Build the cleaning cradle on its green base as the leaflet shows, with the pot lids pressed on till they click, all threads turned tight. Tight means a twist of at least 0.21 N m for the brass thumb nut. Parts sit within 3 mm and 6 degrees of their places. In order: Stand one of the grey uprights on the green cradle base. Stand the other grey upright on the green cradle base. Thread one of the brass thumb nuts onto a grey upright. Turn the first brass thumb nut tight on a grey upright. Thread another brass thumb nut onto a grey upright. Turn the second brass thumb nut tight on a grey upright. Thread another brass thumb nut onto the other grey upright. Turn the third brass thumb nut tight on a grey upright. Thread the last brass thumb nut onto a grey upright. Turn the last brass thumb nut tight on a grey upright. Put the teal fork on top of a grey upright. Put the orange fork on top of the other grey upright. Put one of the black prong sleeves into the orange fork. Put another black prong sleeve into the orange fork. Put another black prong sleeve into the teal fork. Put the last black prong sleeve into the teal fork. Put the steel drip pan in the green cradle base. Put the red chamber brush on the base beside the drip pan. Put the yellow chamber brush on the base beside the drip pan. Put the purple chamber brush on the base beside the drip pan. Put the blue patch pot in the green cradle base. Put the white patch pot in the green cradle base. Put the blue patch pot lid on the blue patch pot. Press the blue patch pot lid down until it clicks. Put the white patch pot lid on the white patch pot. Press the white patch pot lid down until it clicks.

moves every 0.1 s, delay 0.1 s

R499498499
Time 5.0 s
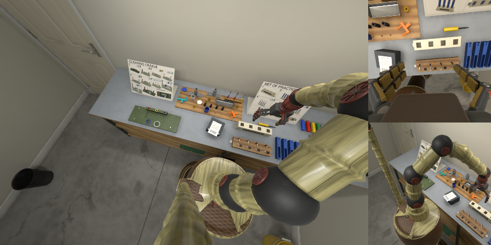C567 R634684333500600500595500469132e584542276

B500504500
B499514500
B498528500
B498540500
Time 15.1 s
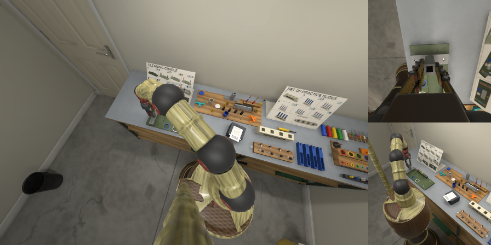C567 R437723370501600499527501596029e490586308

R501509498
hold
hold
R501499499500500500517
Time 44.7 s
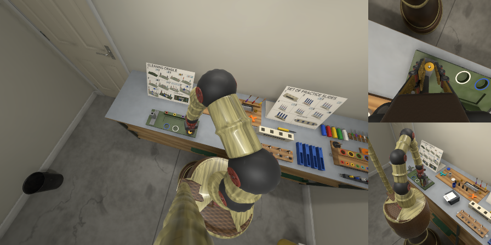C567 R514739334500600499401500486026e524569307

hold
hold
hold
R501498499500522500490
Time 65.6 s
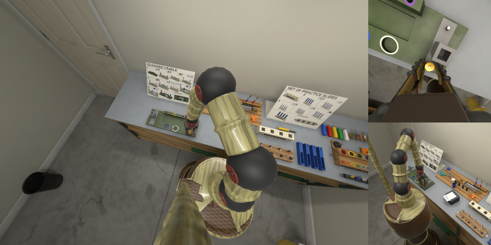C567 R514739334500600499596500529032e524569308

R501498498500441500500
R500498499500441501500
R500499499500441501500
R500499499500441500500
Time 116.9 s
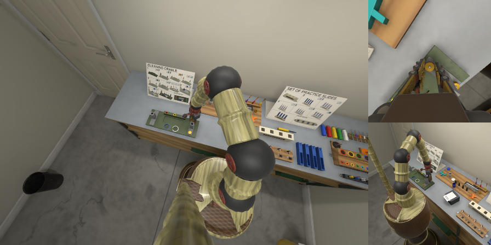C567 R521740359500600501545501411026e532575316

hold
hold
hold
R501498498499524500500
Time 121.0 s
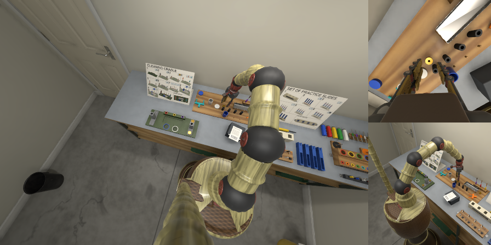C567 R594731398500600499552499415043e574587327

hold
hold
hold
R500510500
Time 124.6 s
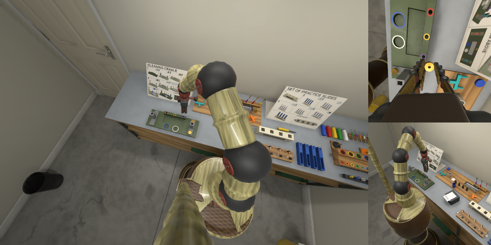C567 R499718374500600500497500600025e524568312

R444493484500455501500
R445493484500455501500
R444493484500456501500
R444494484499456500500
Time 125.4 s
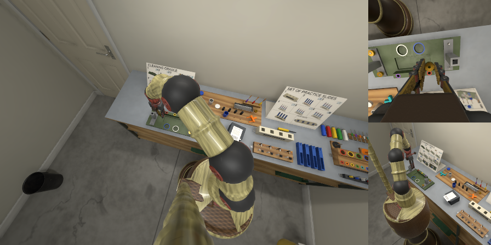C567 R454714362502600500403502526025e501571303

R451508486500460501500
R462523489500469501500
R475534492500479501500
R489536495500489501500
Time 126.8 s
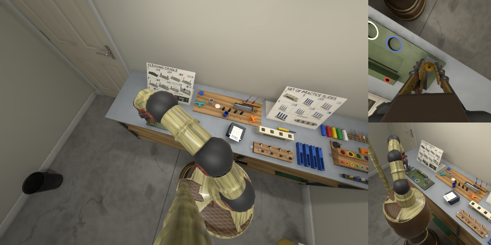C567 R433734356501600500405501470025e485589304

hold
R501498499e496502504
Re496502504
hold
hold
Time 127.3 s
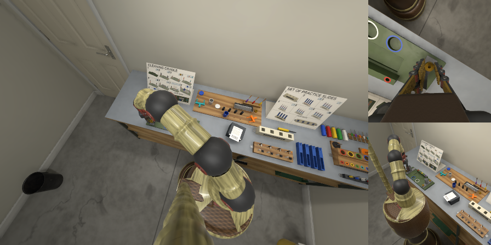C567 R433734357501600500405501470025e484589304

R501502499501500500500
R501506499
R501509498
R500508499
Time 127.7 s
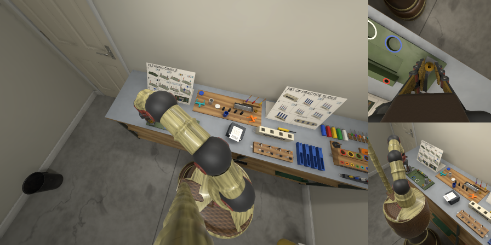C567 R433736357501600501405501470025e484590304

R501506499
R501501499
hold
hold
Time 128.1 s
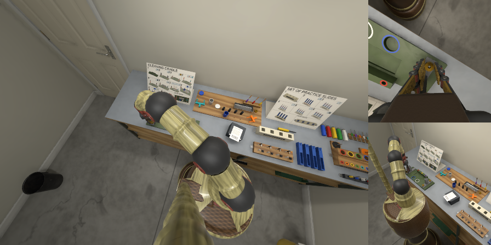C567 R433738357501600501405501470025e483592305

R501498499500524501500
R501498499500547501500
R501498499500560501500
R501498499500561501500
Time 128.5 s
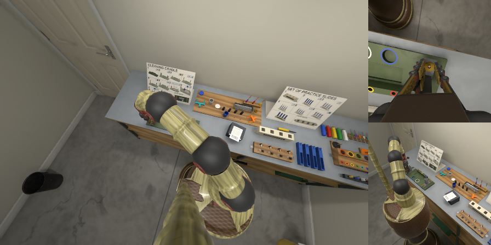C567 R433738357500600500402500522025e484592305

R501498499500561500500
R501498499500561500500
R502498499500561500500
R502498499500561500500
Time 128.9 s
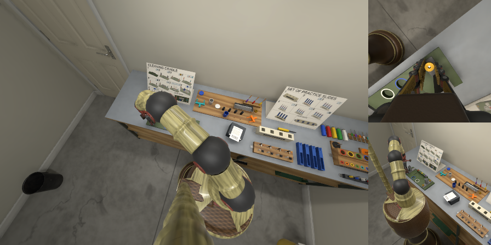C567 R433738357500600500444500583025e484592305

R502498499500561500500
R502498499500561500500
R502498499500561500500
R502498499500561500500
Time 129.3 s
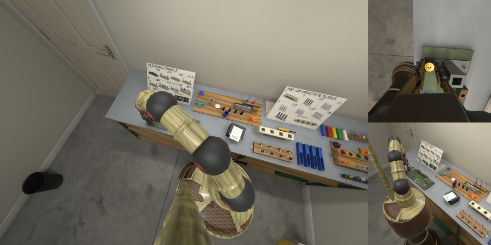C567 R433738357500600500526500597025e484592305

R502498499500560500500
R502498499500560500500
R502498499500561500500
R502498499500561500500
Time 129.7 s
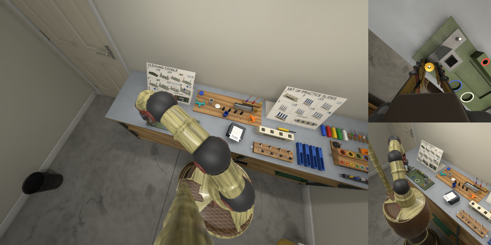C567 R433738357499600500590500544025e484592305

R502498499500561500500
R502498499500561500500
R502498499500561500500
R502498499500557500510
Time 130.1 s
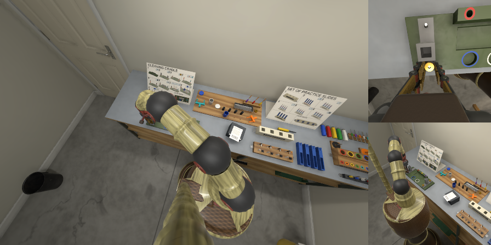C567 R434738357499600501592501460025e484591305

R502498499500537500507
R502498499500515500500
hold
hold
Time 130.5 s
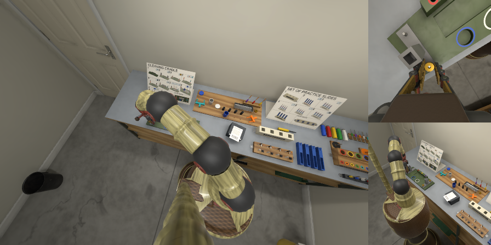C567 R434738357499600501566501425026e484591305

hold
R500497498500496500500
R499497498500476500500
R499498498500454500500
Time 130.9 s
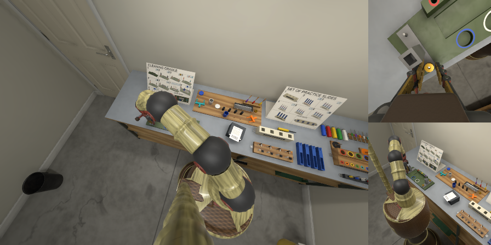C567 R434738357499600500570501428032e484591305

R500499499500442500500
R501498499501439500500
R501498499501439500500
R501498498500439500500
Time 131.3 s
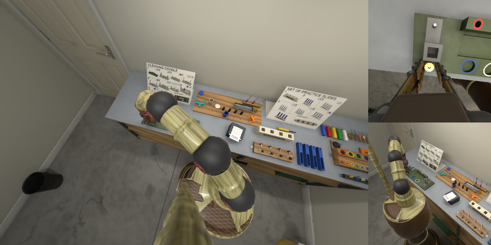C567 R433738357500600501600500501032e484592305

R501498499500439500500
R500498500500439500500
R501498499500440500500
R501498498500440500500
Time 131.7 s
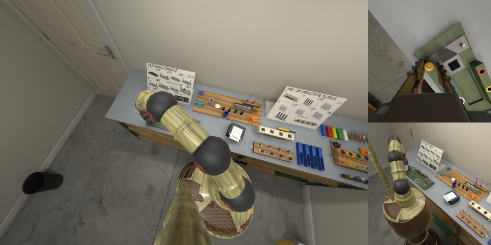C567 R433738357500600500565500576032e484592305

R501498499501439500500
R500498499501439500500
R500498498500439500500
R500498498500439500500
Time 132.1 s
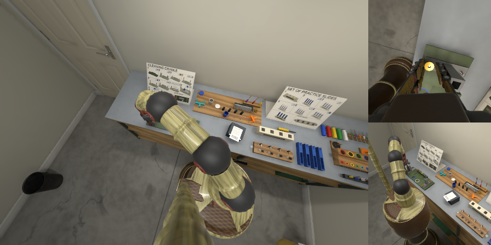C567 R433738357500600500474500597032e484592305

R501498499500439500500
R501498499500439500500
R501498499500440500500
R500498498500440500500
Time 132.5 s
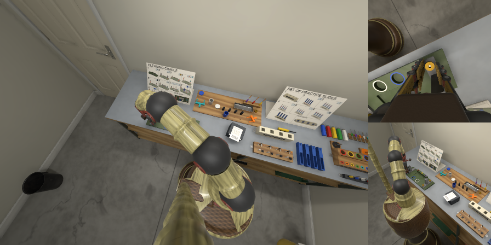C567 R433738357500600500410500544032e484592305

R500498498500439501500
R501498498500443501485
R501498499500463500500
R501498499501485500500
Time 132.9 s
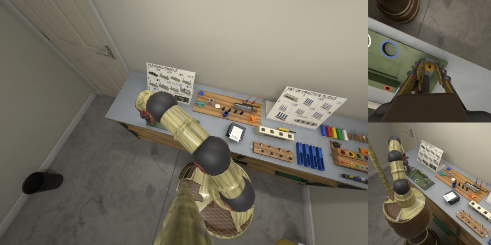C567 R433738357500600500403500475032e484592305

hold
hold
hold
hold
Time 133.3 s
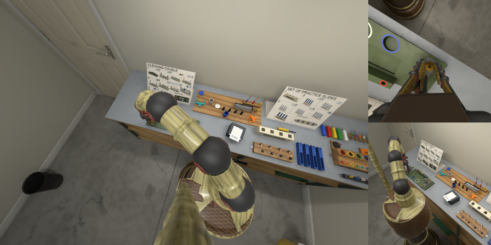C567 R433738357500600501405500470025e484592305

hold
hold
R501497499500500500490
hold
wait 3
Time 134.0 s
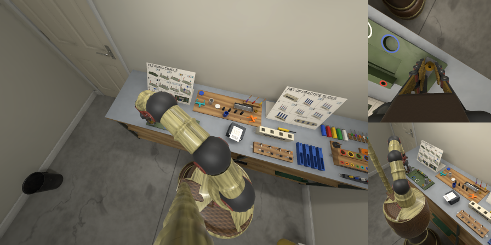C567 R433738357500600501405500470025e484592305

hold
hold
R501497499500524500500
R501498499500548500500
R501498499500560500500
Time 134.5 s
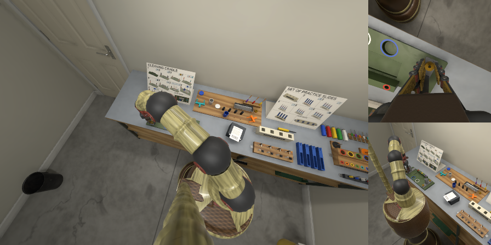C567 R433738357500600501400500491025e484592305

R501498499500560500500
R501498499500561500500
R501498499500561500500
R501498499500561500500
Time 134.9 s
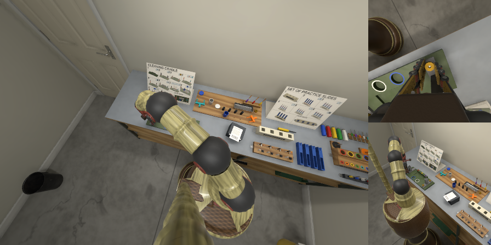C567 R433738357500600501428500569025e484592305

R501498499500561500500
R501498499500561500500
R501498499500561500500
R501498499500561500500
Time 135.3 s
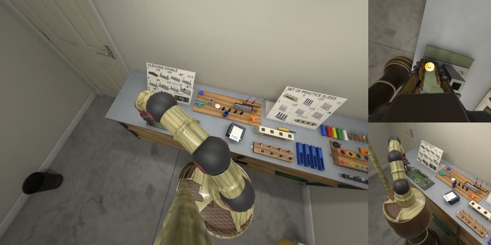C567 R433738357500600500505500600025e484592305

R502498499500561501500
R502498499500560501500
R502498499500560500500
R502498499500561500500
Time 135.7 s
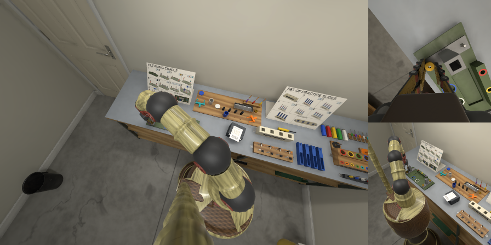C567 R433738357500600500578500562025e484592305

R502498499500561500500
R502498499500561500500
R502498499500561500500
R502498499500561500500
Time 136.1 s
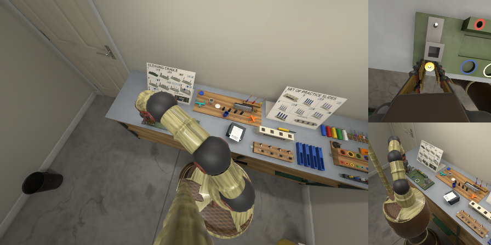C567 R433739357500600501596500470025e484592305

R502498499500557500510
R502498499500537500507
R502497499500515500500
hold
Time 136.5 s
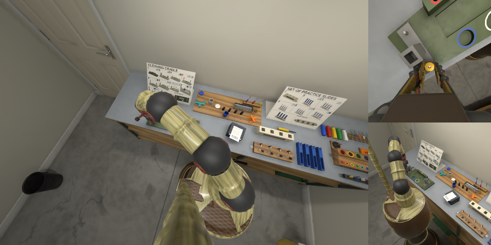C567 R433739357500600501566501425025e484592305

hold
hold
R500499498500496500500
R500499498500476500500
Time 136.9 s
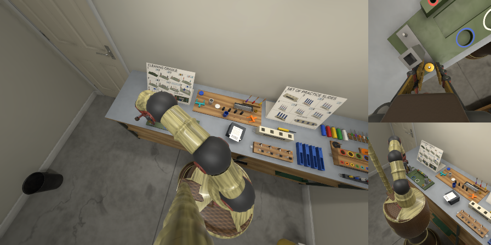C567 R433738357500600500567500426032e484592305

R500498499500454500500
R501498499500442500500
R501498499500440500500
R501498499500439500500
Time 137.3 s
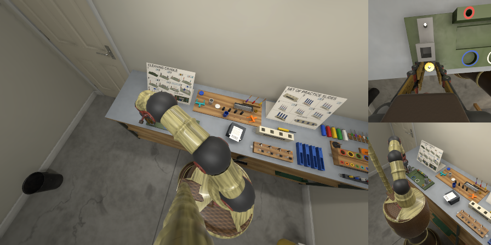C567 R433738357500600500598500479032e484592305

R501498499500439501500
R501498499500439501500
R501498499501439500500
R500497499501439500500
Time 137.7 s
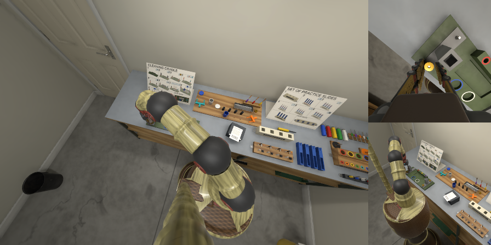C567 R433739357499600500580501560032e484592305

R500498498500439500500
R501498499500440500500
R501498499500440500500
R501498499500439500500
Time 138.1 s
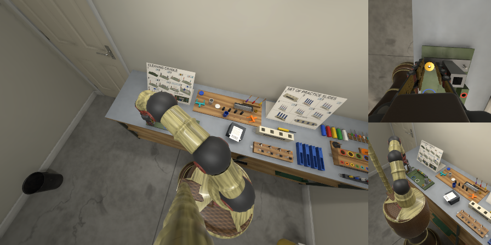C567 R433738357500600500507500600032e484592305

R500498498500439500500
R500498498501439500500
R500498498501439500500
R501498499500439500500
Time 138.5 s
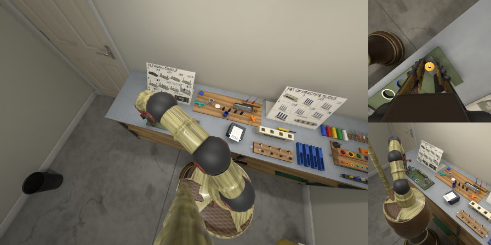C567 R433738357500600501421500562032e484592305

R501498499500439500500
R501498499500440501500
R501498498500444500485
R501498498500463500500
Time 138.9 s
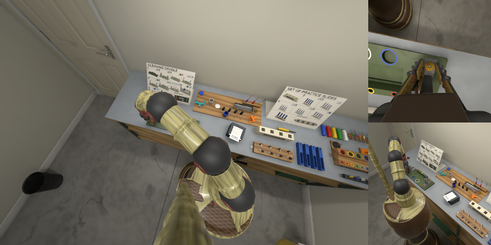C567 R433738357500600500401500483032e484592305

hold
hold
R501498499500500500500
hold
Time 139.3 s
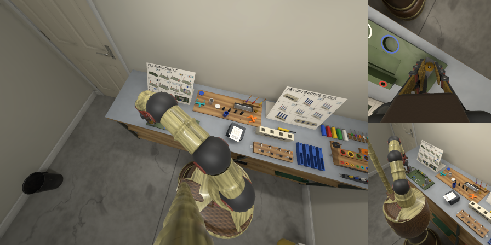C567 R433739357500600500405500470026e484592305

hold
hold
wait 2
R502498500500524500500
R502498500500548500500
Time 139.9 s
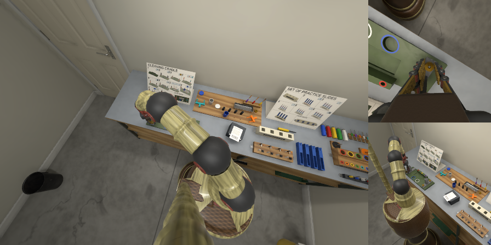C567 R433739357500600500404500472025e484592305

R502498500500560500500
R502498500500561500500
R502498499500562499500
R502498499500562499500
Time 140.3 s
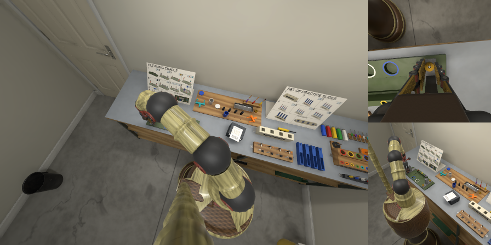C567 R433739357500600500409500541025e484592305

R502498499500562499500
R503498499500562500500
R503498499500562500500
R502498499500562499500
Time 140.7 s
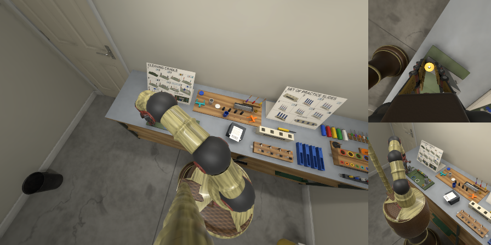C567 R433739357499600500482500598025e485592305

R502498499500562499500
R502498498500562500500
R502497498500562500500
R502498498500561500500
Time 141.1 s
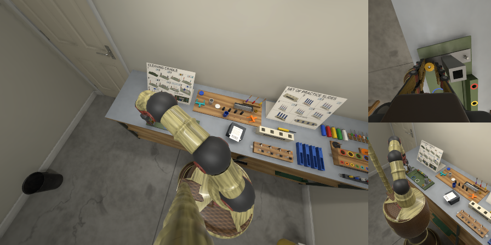C567 R433739357500600500555500584025e484592305

R502498498500561500500
R502498498500561500500
R501498498500561500500
R501498498500561500500
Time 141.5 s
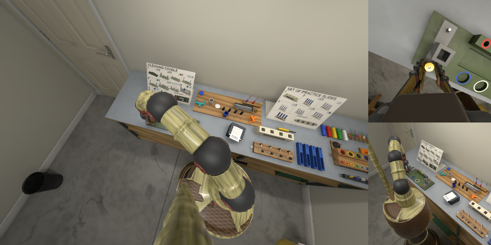C567 R434739357500600501599500513025e484592305

R501497499500561500500
R501497499500557500510
R501497499500537500507
R501497499500515500500
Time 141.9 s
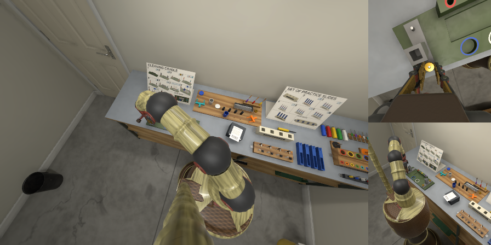C567 R434739357500600501576501435025e484592305

hold
R501498499500496500500
R500499499500476500500
R500498499500454500500
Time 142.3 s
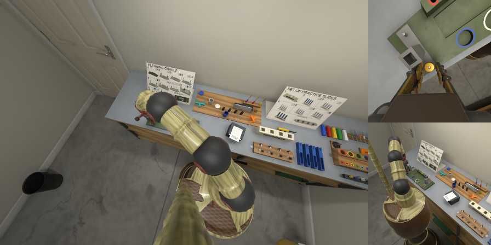C567 R433739357500600501568500426032e484592305

R500498498500442500500
R501498498500440500500
R501498498500439500500
R501498499500439500500
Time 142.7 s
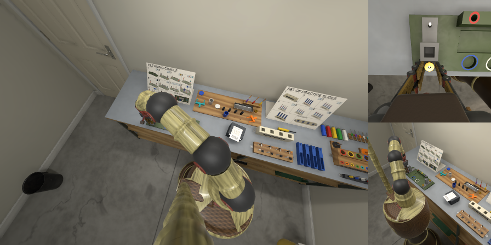C567 R433739357500600500599500490032e484592305

R501498499500439500500
R501498499500439500500
R501498499500439500500
R500498499500440500500
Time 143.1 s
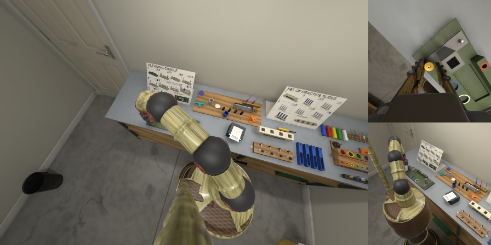C567 R433739357500600500573500569032e484592305

R500498499500440500500
R500498499500439500500
R501498499500439500500
R501498498500439501500
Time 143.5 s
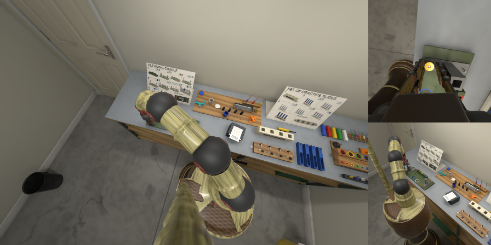C567 R433739357500600500485500599032e484592305

R501498498500439501500
R501498498500439500500
R501498499501439500500
R500498499501439500500
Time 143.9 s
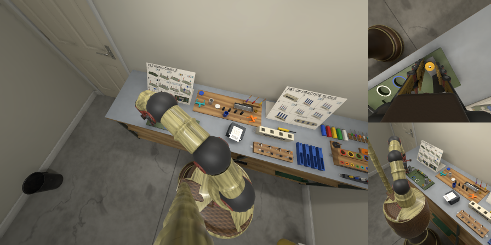C567 R433739357500600500415500553032e484592305

R501498498500440500500
R500498498500444500485
R501498499500463500500
hold
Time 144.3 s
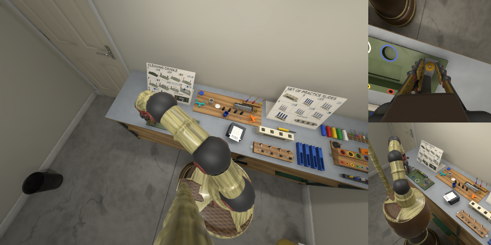C567 R433739357500600500401500483032e484592305

hold
R501498498500500500500
hold
hold
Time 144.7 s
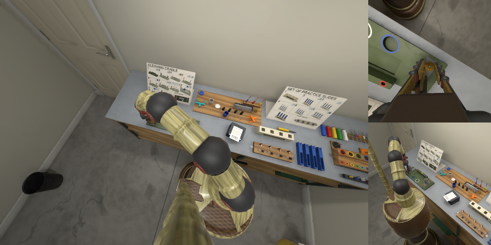C567 R433739357500600500405500470026e484592305

hold
hold
hold
R502498499500524500500
R502498499500548500500
